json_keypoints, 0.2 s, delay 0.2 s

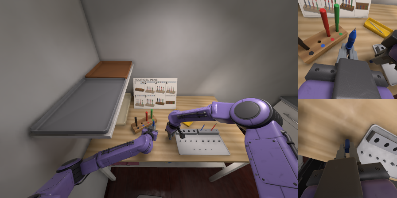R 522 -129 815, 0 0 -100, 63 -78 0, 16. L 545 3 872, 84 -21 -50, -24 -97 0, 11. Base. Camera 135 6 1491, 76 5 -65, 7 -100 0
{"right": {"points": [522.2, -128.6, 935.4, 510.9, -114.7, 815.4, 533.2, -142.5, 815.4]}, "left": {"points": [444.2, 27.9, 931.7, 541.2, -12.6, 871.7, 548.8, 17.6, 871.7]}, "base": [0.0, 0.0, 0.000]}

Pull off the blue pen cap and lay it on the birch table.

{"right": {"points": [522.1, -128.8, 928.5, 516.1, -120.9, 808.5, 528.6, -136.5, 808.5]}, "left": {"points": [444.0, 28.0, 932.1, 542.3, -7.2, 872.2, 547.3, 12.4, 872.2]}}
